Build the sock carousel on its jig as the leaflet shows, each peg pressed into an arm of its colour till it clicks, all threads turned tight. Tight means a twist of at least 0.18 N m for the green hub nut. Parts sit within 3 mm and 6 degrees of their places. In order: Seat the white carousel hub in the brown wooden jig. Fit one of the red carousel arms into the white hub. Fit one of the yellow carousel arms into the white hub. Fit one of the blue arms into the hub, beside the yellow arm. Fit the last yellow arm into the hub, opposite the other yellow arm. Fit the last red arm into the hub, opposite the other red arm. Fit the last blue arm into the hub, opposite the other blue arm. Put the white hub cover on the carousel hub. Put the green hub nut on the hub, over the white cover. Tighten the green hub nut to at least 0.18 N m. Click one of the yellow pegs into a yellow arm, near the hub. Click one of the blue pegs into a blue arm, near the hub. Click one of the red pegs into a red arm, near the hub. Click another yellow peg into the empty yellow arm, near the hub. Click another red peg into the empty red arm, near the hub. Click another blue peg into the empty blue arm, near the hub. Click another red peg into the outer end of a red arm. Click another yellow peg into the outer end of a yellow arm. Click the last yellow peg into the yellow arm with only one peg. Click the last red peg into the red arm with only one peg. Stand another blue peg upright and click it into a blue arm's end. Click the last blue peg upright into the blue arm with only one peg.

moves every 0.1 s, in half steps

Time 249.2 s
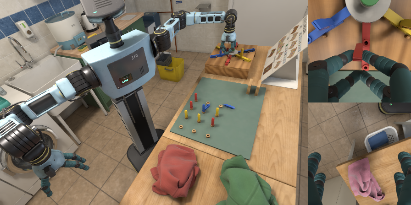C543 R400631314500600500581500559112t519434631i519566631m481566631r481434631e344599361 L598656515500600500585500448005t518508629i519487630m481496630r481505630e524598534

L516506486511496504500i500541468
L517506488511496504500
L513506490508498503500
L506506495
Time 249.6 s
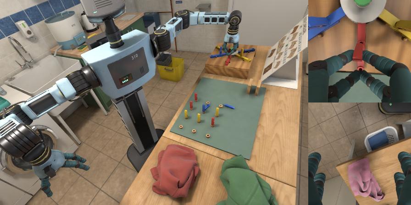C543 R400631314500600500581500559112t519434631i519566631m481566631r481434631e344599361 L601657512497600507586506450005t518509629i519488630m481496630r481505630e529597531

L502506499
L498506501
L498508501
L498512501
